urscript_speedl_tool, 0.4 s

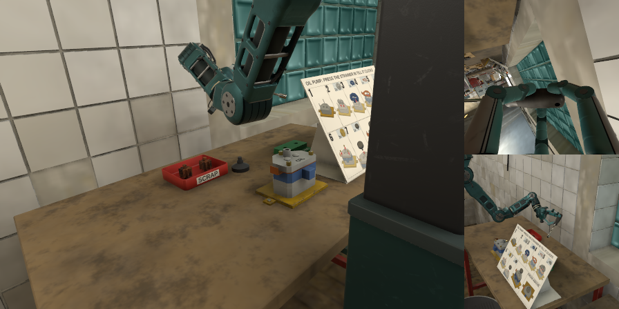R -9 108 1010, 26 21 94, -55 -77 32, 30, tips 0 -20 149, 17 10 149, -26 15 151. Base. Camera 346, -3 34 94, 100 8 0

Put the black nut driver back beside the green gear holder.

speedl(in_tool([0.077, -0.077, 0.041, 0.12, 0.70, -0.80]), a=5)
rq_move(229)
set_thumb([0.000, 0.000, 0.000])
set_index([0.000, 0.000, 0.000])
set_middle([0.000, 0.000, 0.000])
set_base([0.000, 0.000, 0.000])
